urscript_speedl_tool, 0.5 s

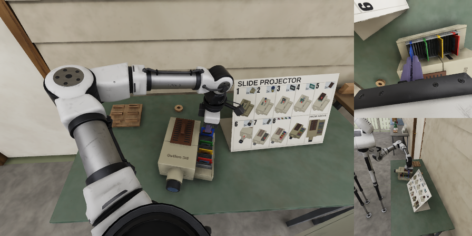R 121 499 397, 0 100 0, -17 0 -98, 2. Base. Camera 619, 0 74 67, 100 0 0

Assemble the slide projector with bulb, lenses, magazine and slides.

speedl(in_tool([0.000, 0.000, 0.039, 0.00, -0.02, 0.02]), a=5)
rq_move(255)
set_base([0.000, 0.000, 0.000])
